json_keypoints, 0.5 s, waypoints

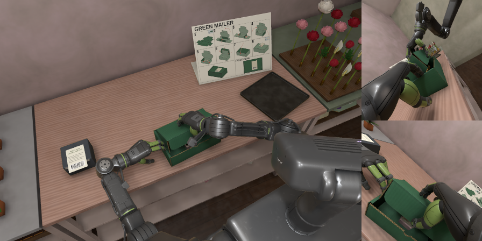R 524 13 948, 25 10 -96, 95 17 26, 68, tips 16 4 124, 24 86 126, 6 87 125, -10 40 66, -21 39 59. L 520 160 885, 6 -64 -76, -5 76 -65, 65, tips 15 -7 125, 23 -87 125, 6 -87 125, -10 -40 66, -22 -39 59. Base. Camera -9 271 1806, 55 -24 -80, -47 -88 -6
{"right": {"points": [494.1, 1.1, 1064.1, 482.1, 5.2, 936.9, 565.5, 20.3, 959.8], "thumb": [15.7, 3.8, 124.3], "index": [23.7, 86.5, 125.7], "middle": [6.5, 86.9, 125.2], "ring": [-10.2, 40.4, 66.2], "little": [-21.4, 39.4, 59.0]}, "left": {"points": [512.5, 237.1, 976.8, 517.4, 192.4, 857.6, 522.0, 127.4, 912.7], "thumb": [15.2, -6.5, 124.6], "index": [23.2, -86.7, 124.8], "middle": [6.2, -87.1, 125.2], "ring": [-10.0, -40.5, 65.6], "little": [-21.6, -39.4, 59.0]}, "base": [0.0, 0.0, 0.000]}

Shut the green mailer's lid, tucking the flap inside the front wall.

{"right": {"points": [485.4, 8.7, 1040.9, 481.8, 5.9, 915.1, 554.3, 19.0, 936.0], "thumb": [13.7, 9.1, 124.2], "index": [23.7, 86.9, 125.7], "middle": [6.4, 87.3, 125.2], "ring": [-10.3, 40.2, 66.8], "little": [-21.1, 39.2, 59.1]}, "left": {"points": [513.1, 234.7, 966.5, 515.9, 188.8, 850.1, 521.0, 133.5, 893.4], "thumb": [15.3, -6.6, 124.6], "index": [24.2, -86.7, 125.8], "middle": [6.1, -62.2, 120.4], "ring": [-10.0, -39.8, 65.2], "little": [-21.4, -39.4, 58.8]}}
